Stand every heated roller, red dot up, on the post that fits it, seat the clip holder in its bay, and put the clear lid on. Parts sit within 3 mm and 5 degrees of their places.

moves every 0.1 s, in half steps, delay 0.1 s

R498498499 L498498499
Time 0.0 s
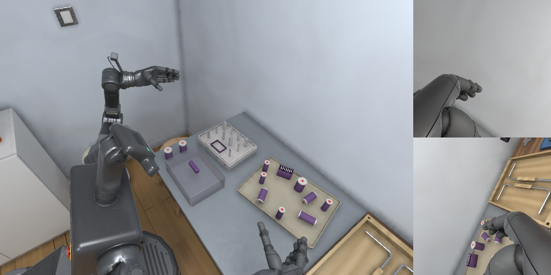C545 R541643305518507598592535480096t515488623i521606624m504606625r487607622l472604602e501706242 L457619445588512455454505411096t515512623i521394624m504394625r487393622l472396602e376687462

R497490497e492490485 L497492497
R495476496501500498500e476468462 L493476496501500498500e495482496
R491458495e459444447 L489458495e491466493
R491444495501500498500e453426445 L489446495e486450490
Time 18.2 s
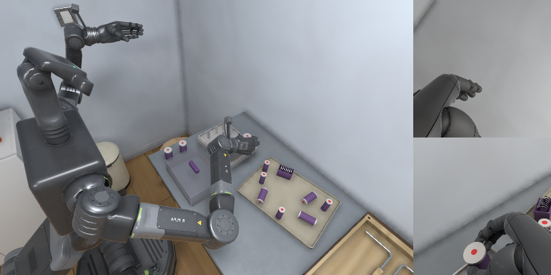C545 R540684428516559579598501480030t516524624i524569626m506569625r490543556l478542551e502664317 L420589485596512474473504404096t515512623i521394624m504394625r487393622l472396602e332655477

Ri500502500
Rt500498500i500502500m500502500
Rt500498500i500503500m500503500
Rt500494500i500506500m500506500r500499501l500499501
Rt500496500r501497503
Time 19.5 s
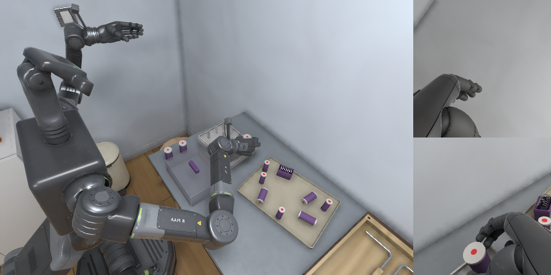C545 R540685428516559579598501480045t515517625i524577626m506577625r490541565l478539559e502665317 L420589485596512474473504404096t515512623i521394624m504394625r487393622l472396602e332655477

R501490498
R501478498
R504466493
R511462482500502500500
R529464465500504500500
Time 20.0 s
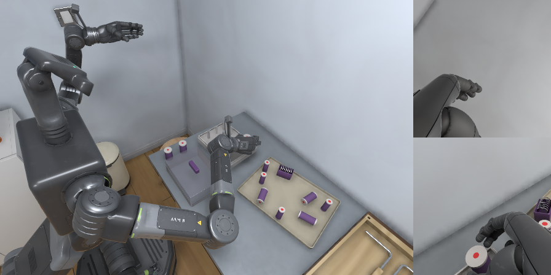C545 R540681428516559579598501480045t515517625i524577626m506577625r490541566l478539559e502664316 L420589485596512474473504404096t515512623i521394624m504394625r487393622l472396602e332655477

R548470443502506501500e508476457
R566480423502508501500t500505500i500495500m500495500e507474440
R578488410500510500500i499497500m500498500e503476432
R581494405500512500500t500502500i500497500e498482433
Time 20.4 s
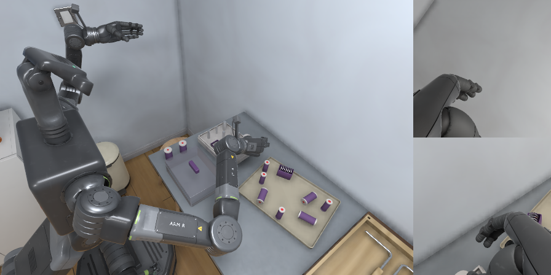C545 R549676418519558579597501476043t515518625i524576626m506576625r490541566l478539559e504659309 L420589485596512474473504404096t515512623i521394624m504394625r487393622l472396602e332655477

R582496403501512498500t500501500i500498500m500499500e495484436
R584500401501512498500t500505499i500496499m500497499r500500499l501500499e492484440
R584502403500510500500t500501500i500498500m500499500r500499500l501500500e492484448
R584506403502510501500m500499500e491486452
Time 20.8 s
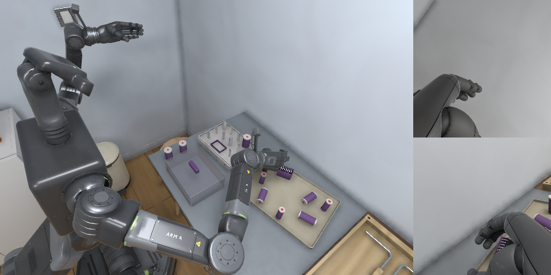C545 R566675399526558577595500468036t515521624i524572626m506573625r490541566l479539559e503656296 L420589485596512474473504404096t515512623i521394624m504394625r487393622l472396602e332655477

R582508403500512500500i500501500r500500501e491488458
R582510403501512498500e493488467
R581510405501512498500e493488473
R581512405500512500500
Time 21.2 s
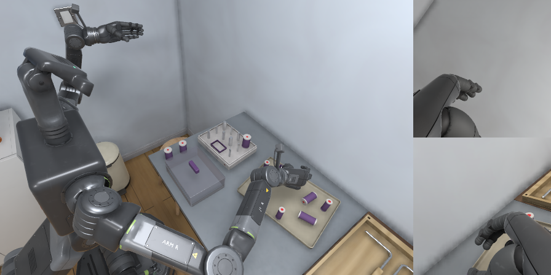C545 R583677380531558575592500461035t515522625i524571625m506572625r490540566l479539559e501653287 L420589485596512474473505404096t515512623i521394624m504394625r487393622l472396602e332655477

R581512405500512500500
R575514411501510498500
R564514423501510498500
R548514441500508500500
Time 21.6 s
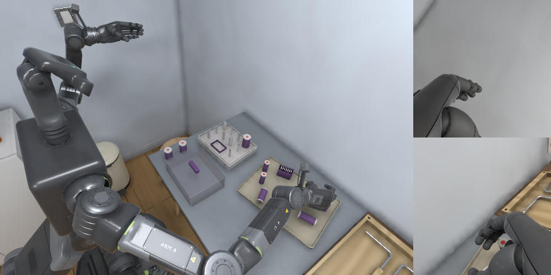C545 R599680362537558573589500455035t515522625i524572625m506572625r490540566l479539559e501652285 L420589485596512474473505404096t515512623i521394624m504394625r487393622l472396602e332655477

R534512460500506500500
R519508476
hold
hold
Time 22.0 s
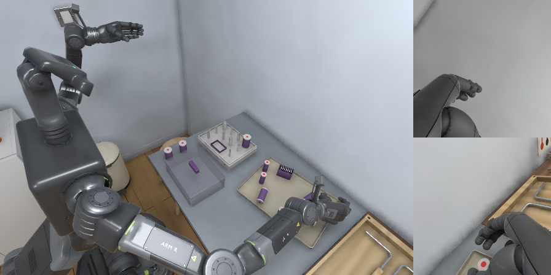C545 R607683352540557572587500451035t515522625i524572625m506572625r490540566l479539559e501652286 L420589485596512474473505404096t515512623i521394624m504394625r487393622l472396602e332655477

R498498499
hold
R498500499
R496508499
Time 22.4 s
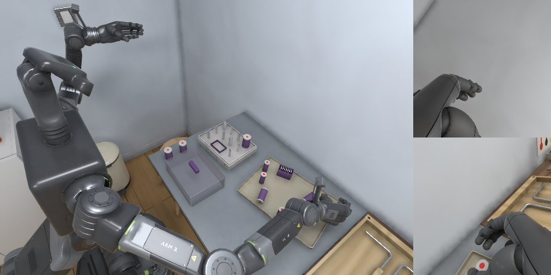C545 R608684352540557571587500451035t515522625i524572625m506572625r490540566l479539559e501652286 L420589485596512474473505404096t515512623i521394624m504394625r487393622l472396602e332655477

R496516499500502500500
R496528501e499508504
R498534501t500503500i500498500m500498500e500510506
R498532499t500504499i500499500m500499500e498512506
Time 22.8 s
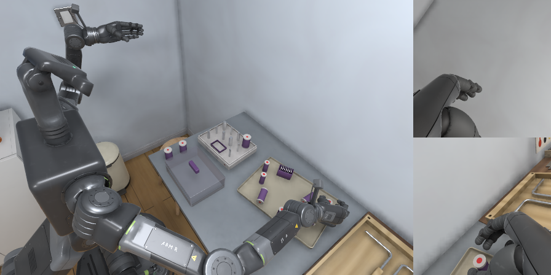C545 R607688352540558571587500450035t515522625i524572625m506572625r490540566l479539559e501653286 L420589485596512474473505404096t515512623i521394624m504394625r487393622l472396602e332655477

R499524498t501508499i500497500m500497500r500500498l500500498e498512506
R499510498t500501500i500501500m500501500r499500500l500499500e499506504
Rt500503500i500498500m500499500r500500499l500500499e499502502
R498498499t500497500i500499500m500499500r500500501l500500501
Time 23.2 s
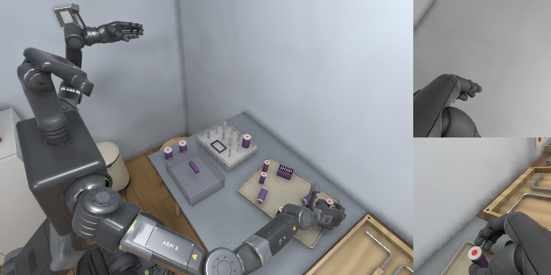C545 R607693352540557571587500450028t515527624i524570625m506570625r490540565l479539559e501655287 L420589485596512474473505404096t515512623i521394624m504394625r487393622l472396602e332655477

Rt500501500i500498500
Rt500503500i500496500m500493500
Ri500496500m500491500
Rt500503500i500496500m500496500
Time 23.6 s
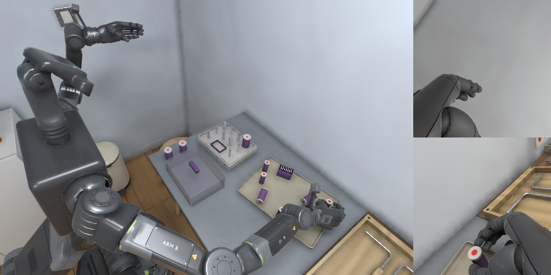C545 R607693352540558571587500450023t515528624i524567625m506566625r490540566l479539559e501655288 L420589485596512474473505404096t515512623i521394624m504394625r487393622l472396602e332655477

Rt500503500i500496500m500496500
Rt500499500i500496500m500501500
Rt499500500i500499500m500499500
Rt500505499m500498499r500500499l500500499
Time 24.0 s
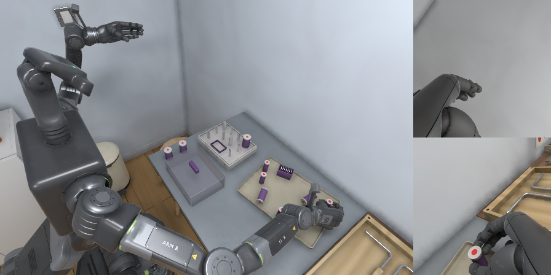C545 R607693352540558571587500450019t515528624i524563625m506563625r490540566l479539559e501655288 L420589485596512474473505404096t515512623i521394624m504394625r487393622l472396602e332655477

Rt501511497i499498499m500495498r500500497l500500497
Rt501512497i499496499l501500497
Ri499494498m500494498r500500497
Rr500500497l501501498
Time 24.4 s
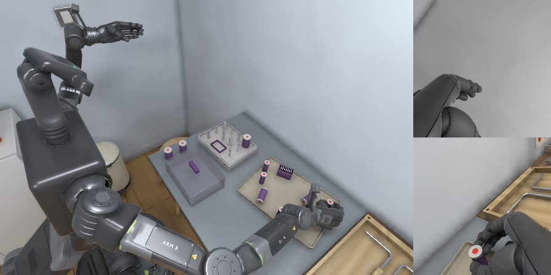C545 R607693352540558571587500450017t515531624i523563625m506563625r490540563l479539557e501655288 L420589485596512474473505404096t515512623i521394624m504394625r487393622l472396602e332655477

Rl501500498
Rr500500497l500500498
Rr500500497l500500498
hold
Rr500501497l500501498
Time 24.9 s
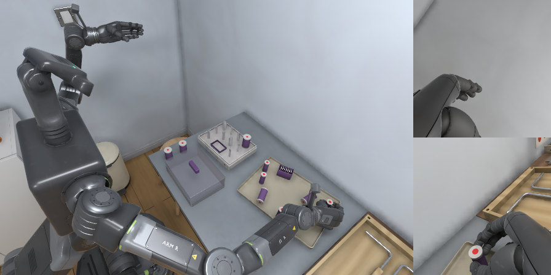C545 R607693352540558571587500450016t515531624i523563625m507562625r490540560l479540554e501655288 L420589485596512474473505404096t515512623i521394624m504394625r487393622l472396602e332655477

hold
hold
R498496501r500501499l500501499
hold
hold
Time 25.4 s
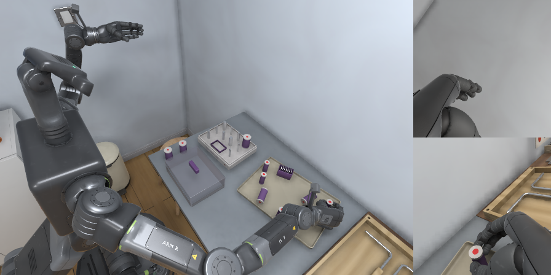C545 R607693352540558571587500450016t515531624i523563625m507562625r490541557l478541552e501655288 L420589485596512474473505404096t515512623i521394624m504394625r487393622l472396602e332655477

Rr499501499
hold
R498490501
R495476503
R482458513
R462442531498498499500
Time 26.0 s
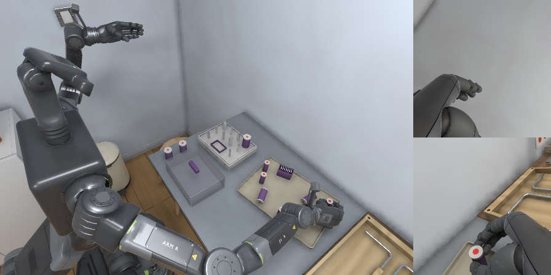C545 R607691353540558571587500450016t515531624i523563625m507562625r490542556l478541551e501655287 L420589485596512474473505404096t515512623i521394624m504394625r487393622l472396602e332655477

R440438551498494499500
R420440569496492499500e499482483
R408450580496492501500e500486492
R400458588496492501500e505492505
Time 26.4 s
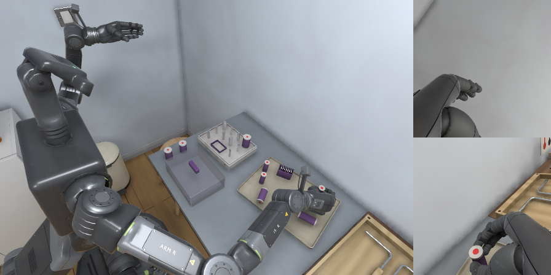C545 R596680362539558571588499453016t515531624i523563625m507562625r490542556l478541551e500652283 L420589485596512474473505404096t515512623i521394624m504394625r487393622l472396602e332655477

R399466590496492501500
R397472591496490501500
R397476591496490501500
R397480591495490503500e514508546
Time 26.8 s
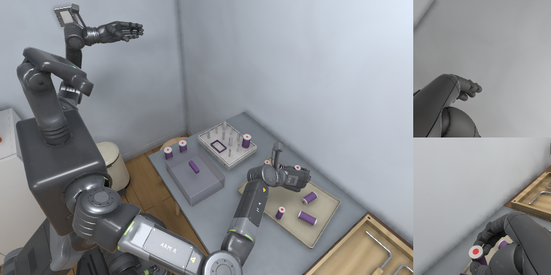C545 R576673379535561571590498457016t515531624i523563625m507562625r490542556l478541551e501652286 L420589485596512474473505404096t515512623i521394624m504394625r487393622l472396602e332655477

R397482591496492501500e516506554
R397486591496492501500e513508562
R395490591496490501500e511512572
R397490589495490503500e508512579
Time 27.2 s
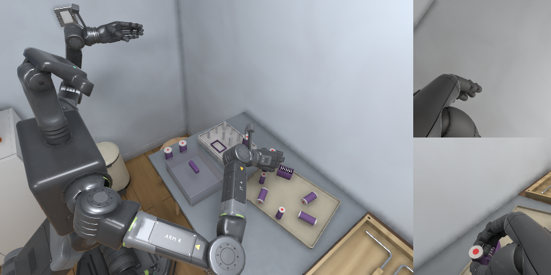C545 R556670398531563571593497463016t515531624i523563625m507562625r490542556l478541551e504654296 L420589485596512474473504404096t515512623i521394624m504394625r487393622l472396602e332655477

R403494585496492501500e506512581
R414498575498494501500e503510578
R431502559498494501500
R451504540
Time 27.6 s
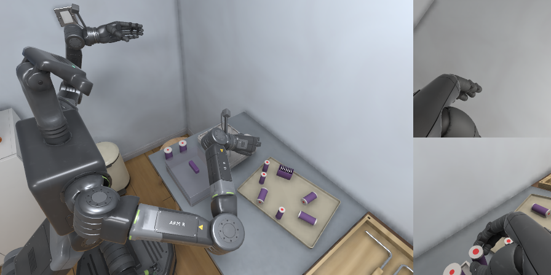C545 R536669415526566571595497468016t515531624i523563625m507562625r490542556l478541551e505656312 L420589485596512474473504404096t515512623i521394624m504394625r487393622l472396602e332655477

R473506521
R488504507500498500500
R499498498
hold
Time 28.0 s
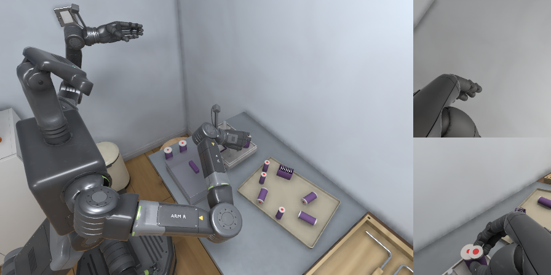C545 R530670421525566571595497470016t515531624i523563625m507562625r490542556l478541551e504658318 L420589485596512474473504404096t515512623i521394624m504394625r487393622l472396602e332655477

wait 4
R501498496
hold
R501498496t502510497i500496499m499494498r500501500
hold
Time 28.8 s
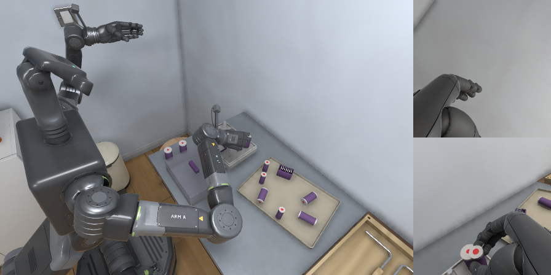C545 R530670421524566571595497470016t515531624i523563625m507562625r490542556l478541551e504657318 L420589485596512474473504404096t515512623i521394624m504394625r487393622l472396602e332655477

hold
hold
R499500498
R499502498
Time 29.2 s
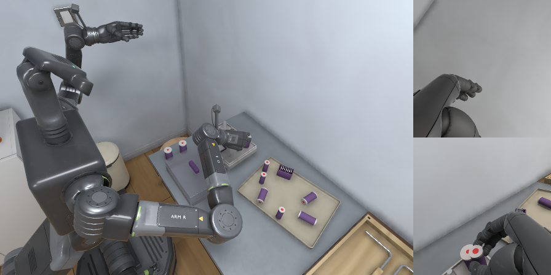C545 R530670420524566571595497470016t516531624i524563625m506561625r490543556l478541551e504657318 L420589485596512474473504404096t515512623i521394624m504394625r487393622l472396602e332655477

R499506498501500498500
R499510498
R499512498
R499510498
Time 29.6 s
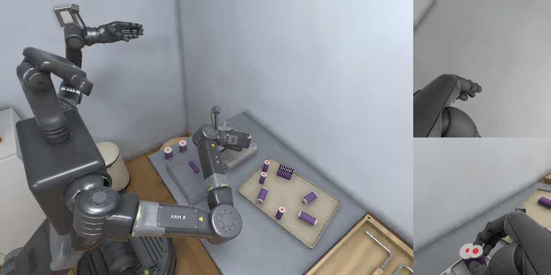C545 R530672420525566571595496470016t516531624i524563625m506561625r490543556l478541551e504658318 L420589485596512474473504404096t515512623i521394624m504394625r487393622l472396602e332655477

R499510498
R499510498t500510498i499495499m500495498
hold
R501502498
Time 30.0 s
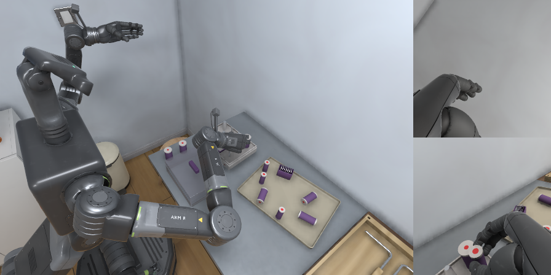C545 R530674420525566571595496470016t516531624i524563625m506561625r490543556l478541551e504660317 L420589485596512474473504404096t515512623i521394624m504394625r487393622l472396602e332655477

hold
hold
hold
R499508498
R499520498e499504498
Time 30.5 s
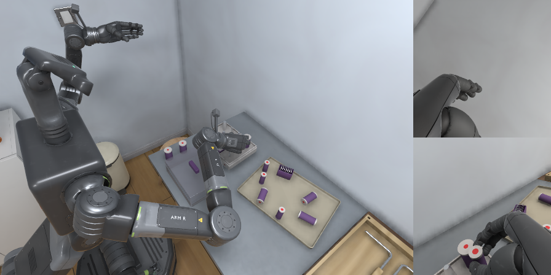C545 R530675421525566571595496470016t516531624i524563625m506561625r490543556l478541551e504660317 L420589485596512474473504404096t515512623i521394624m504394625r487393622l472396602e332655477

R499534498
R501536496
R499534496
R499526498t500508498i499496499m500497499
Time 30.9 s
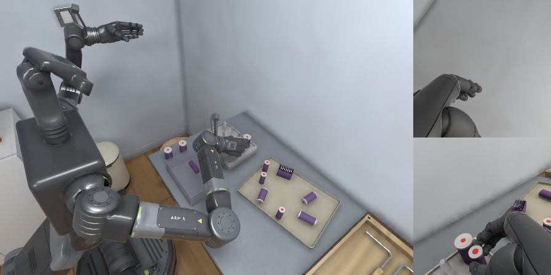C545 R530681421525566571595496470016t516531624i524563625m506561625r490543556l478541551e503662317 L420589485596512474473504404096t515512623i521394624m504394625r487393622l472396602e332655477

R499516498t500503500i500499500m500499500
Rt500499500i500501500m500501500
Rt500499500i500501500m500501500
Rt500498500i500502500m500502500
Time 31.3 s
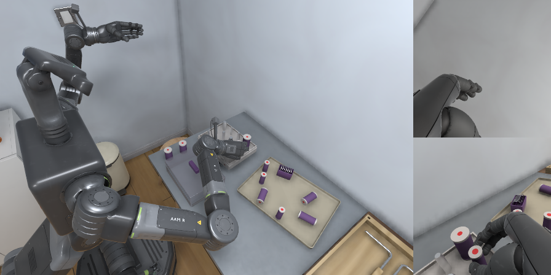C545 R529685420525566571595496470018t516530625i524564626m506562625r490543556l478541551e502664316 L420589485596512474473505404096t515512623i521394624m504394625r487393622l472396602e332655477

Rt500498500i500503500m500502500
Rt500494500i500506500m500506500r500499501l500499501
Rt500495500m500506500r500498504l500499504
Ri500503500r500499503l500499503
Rr500499507l501499506
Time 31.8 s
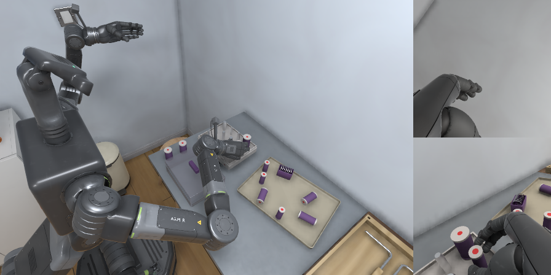C545 R529685420525566571595496470029t516525625i524569626m506568625r490542558l478541553e502664316 L420589485596512474473504404096t515512623i521394624m504394625r487393622l472396602e332655477

hold
Rt499500500l501499504
Rr500500502
Rr500500502
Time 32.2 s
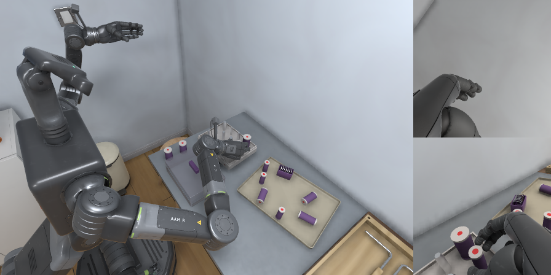C545 R529685420525566571595496470031t515524625i524570626m506570626r490541565l479539559e502664316 L420589485596512474473504404096t515512623i521394624m504394625r487393622l472396602e332655477

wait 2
R501482496
R505466491t500498500i500502500m500502500
R513448477e512472481
R525446457501500502500e513466460
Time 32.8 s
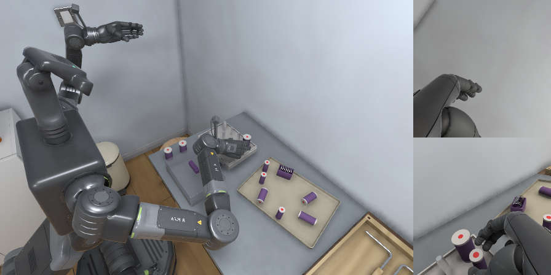C545 R530682420525566571595496470032t515523625i524570626m506570626r490541566l479539559e502663316 L420589485596512474473504404096t515512623i521394624m504394625r487393622l472396602e332655477

R542456427e508468427
R557478402503500503500e500474400
R565502388e488478382
R566520386503500503500e477480383
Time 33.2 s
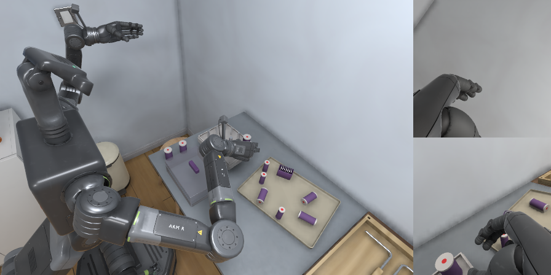C545 R537674408524566572595498470035t515522625i524572626m506572626r490541566l479539559e504657303 L420589485596512474473505404096t515512623i521394624m504394625r487393622l472396602e332655477

R558530398e473484399
R550536412501500502500e473486419
R534532439502500501500e480492446
R523524463
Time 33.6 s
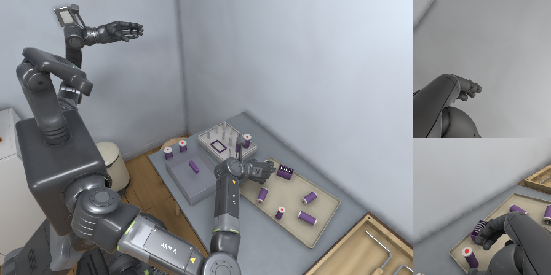C545 R549680387523565573595500470035t515522625i524572626m506572626r490541566l479539559e499653283 L420589485596512474473505404096t515512623i521394624m504394625r487393622l472396602e332655477

R509514484
hold
hold
hold
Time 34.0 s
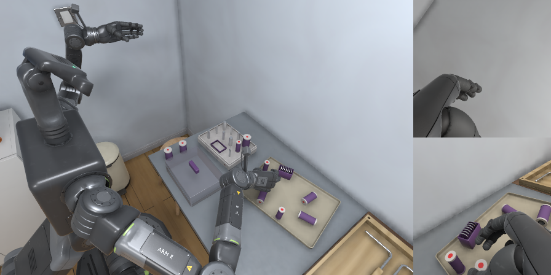C545 R552683382523564573595500470035t515522625i524572626m506572626r490541566l479539559e497653279 L420589485596512474473505404096t515512623i521394624m504394625r487393622l472396602e332655477

hold
hold
R498498499
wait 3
R498508499
R498520499
R501532498
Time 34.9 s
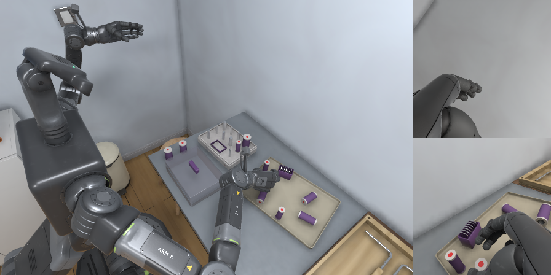C545 R552684383523564573595500470035t515522625i524572626m506572626r490541566l479539559e497653279 L420589485596512474473505404096t515512623i521394624m504394625r487393622l472396602e332655477

R501536498t500503500i500497500m500497500
R499534498t501506499m500497499r500500499
R498526499t500503500m500498500r500499500
R498514499
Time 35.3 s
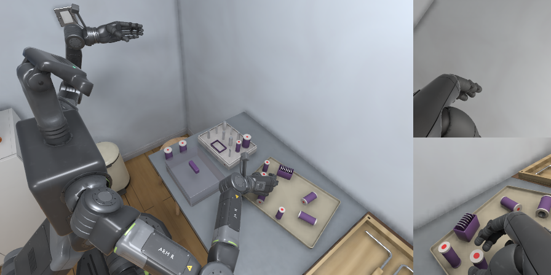C545 R552691383523564573595500470029t515525624i524569626m506569625r490541566l479539559e497656279 L420589485596512474473505404096t515512623i521394624m504394625r487393622l472396602e332655477

Rt500499500
hold
Rt500503500i500496500m500497500
Rt500505500i500494500m500495500
Ri500494500m500495500
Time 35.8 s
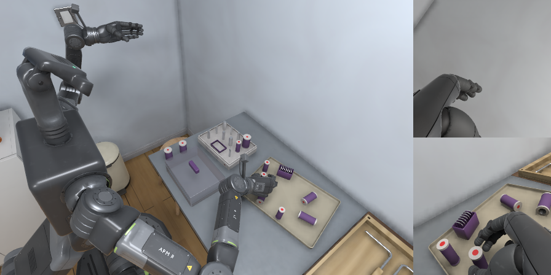C545 R552693383523564573595500470028t515525624i524568626m506569626r490540566l479539559e496657279 L420589485596512474473505404096t515512623i521394624m504394625r487393622l472396602e332655477

Rt500505500i500494500m500495500
Rt500504500m500495500r500501500
Rt500501499i499498499m500499499
Rt501506498i499497498m500498498r500501499
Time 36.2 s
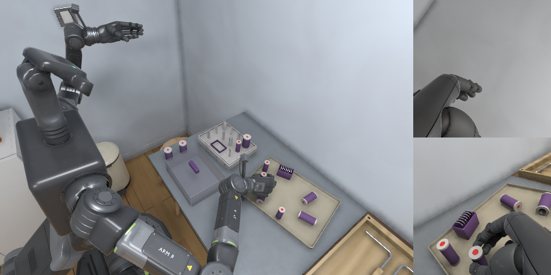C545 R552692383523564573595500470018t515530625i524562626m506563626r490540566l479539559e496657279 L420589485596512474473505404096t515512623i521394624m504394625r487393622l472396602e332655477

Rt501510497i499495498m500497498r500500497l500500497
Rt501512497m500496499l501500497
Ri499495499m500496499r500500497
Ri499494498m500495498r500500497l501501498
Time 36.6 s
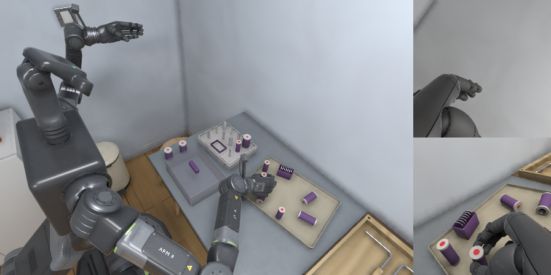C545 R552692383523564573595500470016t515531624i524562625m506563625r490540564l479539557e496657279 L420589485596512474473505404096t515512623i521394624m504394625r487393622l472396602e332655477

Ri499493498l501500498
Rr500500497l500500498
Rr500500497l500500498
R498492501501498502500
